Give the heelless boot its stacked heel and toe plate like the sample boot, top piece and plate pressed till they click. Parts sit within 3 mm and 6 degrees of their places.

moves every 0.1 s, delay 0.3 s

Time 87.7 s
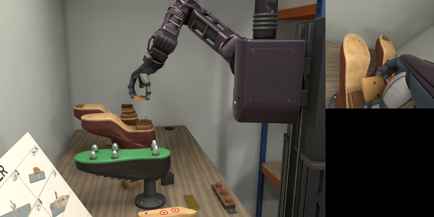C512 R482550508500600499422500563047t513508605i521567605m504569605r492536547l482535543e524477549

hold
hold
hold
hold
hold
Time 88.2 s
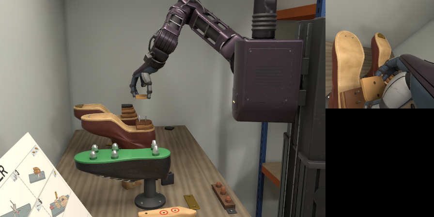C512 R483550510500600500423500564047t513508605i521567605m504569605r492536547l482535543e525477552

hold
hold
R500501499
R500506499e499497495
R500512498e497494490
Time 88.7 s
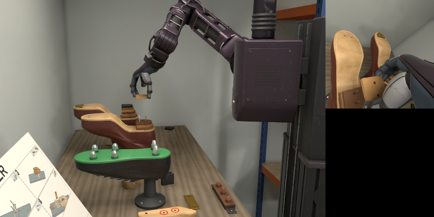C512 R483550511500600500423500564047t513508605i521567605m504569605r492536547l482535543e525477553

R500520498500501500500e493494484
R500526498e488500485
R500526499e486507490
R500521499
R500514499
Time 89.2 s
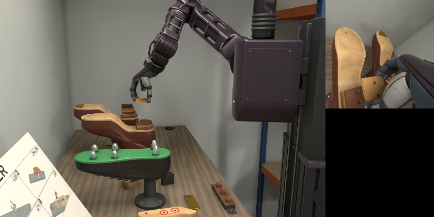C512 R483555511500600500424500565047t513508605i521567605m504569605r492536547l482535543e524475549

R500508499
hold
hold
hold
R501501499500501500500
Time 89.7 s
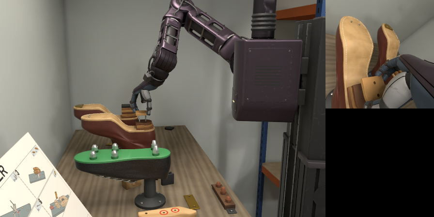C512 R483564511500600500424500565047t513508605i521567605m504569605r492536547l482535543e518479546

R501502499
R501503498
R501503499
R501503499
R500503499
hold
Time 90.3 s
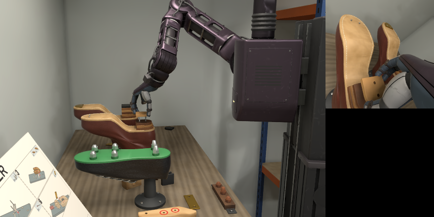C512 R483565511500600500424500565047t513508605i521567605m504569605r492536547l482535543e518480546

hold
R501500499
hold
hold
R501502499
R501505499
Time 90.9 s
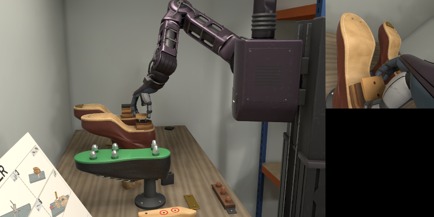C512 R483567511500600500424500565047t513508605i521567605m504569605r492536547l482535543e517481546

R500507499
R500508499
R500507499
R501504499t502518498i497491499m501491499
R501502499t500506500i499497500m501497500
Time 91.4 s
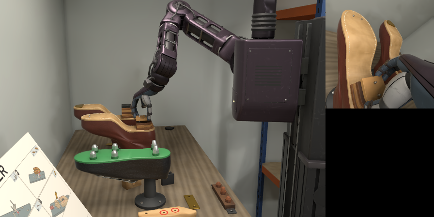C512 R483569511500600500424500565047t513508605i521567605m504569605r492536547l482535543e516482545

Rt500499500i500501500m500501500
Rt500497500i500503500m500503500
Rt500496500i499505500m500506500
Rt500494500i499509500m501509501r500500503l500499503
Rt500496500i499507500m501509501r500499503
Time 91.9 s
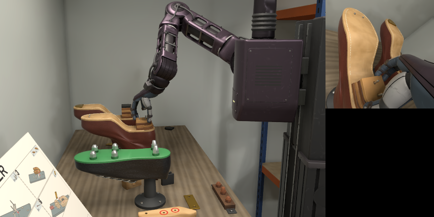C512 R483571511500600500424500565050t513506605i521569605m504569605r492536547l482535543e515483545

R500499498t500498500i500503500m501503500r500498506l501498505
Rt500501500m500499500r500499503l500500503
Rt500501500i500499500m500498500r500500503l500500502
Rr500500502l500500501
Rl500500501
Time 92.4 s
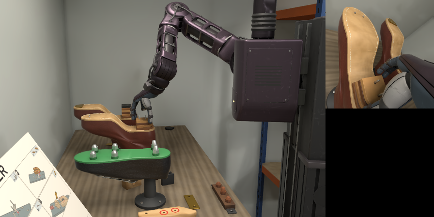C512 R483571511500600500424500565064t513501605i520577605m505578605r492534552l482533547e514484545

Rr500500502l500500501
Rl500500501
R501499499r500500501l501499502
R501496499
R500488499
R500478499e513484501
R499470504t500502500i500499500m500499500
R496468513501501500500t500510500i499495500m500495499r500500499l500500499
